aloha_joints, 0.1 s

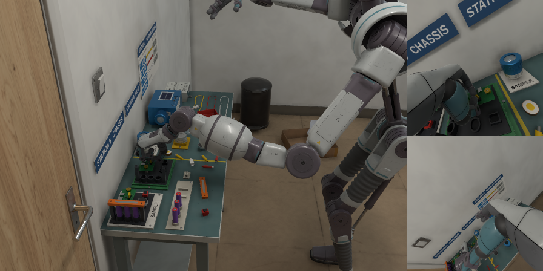R joints 105 36 -60 133 -126 100 -25, 603 25 1373, 46 73 -51, 70 -65 -30, 119, tips 21 -14 152, 30 130 154, 6 130 155. L joints 48 21 -17 82 15 -66 24, 867 270 843, 10 -5 -99, -99 -14 -9, 0, tips 24 -47 133, 28 -67 135, 9 -55 79. Torso joints 517. Base. Camera 504 1614 1807, 10 -85 -52, -99 -11 -1
[0.845, 0.362, -0.302, 1.429, 0.257, -1.148, 0.418, 0.00, 0.024, -0.047, 0.133, 0.028, -0.067, 0.135, 0.009, -0.055, 0.079, 1.832, 0.630, -1.039, 2.322, -2.195, 1.753, -0.434, 1.00, 0.021, -0.014, 0.152, 0.030, 0.130, 0.154, 0.006, 0.130, 0.155, 0.517, 0.000, 0.000, 0.000]

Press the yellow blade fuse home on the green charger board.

[0.851, 0.360, -0.328, 1.437, 0.199, -1.165, 0.426, 0.00, 0.025, -0.052, 0.130, 0.028, -0.062, 0.132, 0.009, -0.055, 0.079, 1.832, 0.629, -1.039, 2.322, -2.195, 1.754, -0.434, 1.00, 0.021, -0.014, 0.152, 0.030, 0.130, 0.154, 0.006, 0.130, 0.155, 0.517, 0.000, 0.000, 0.000]
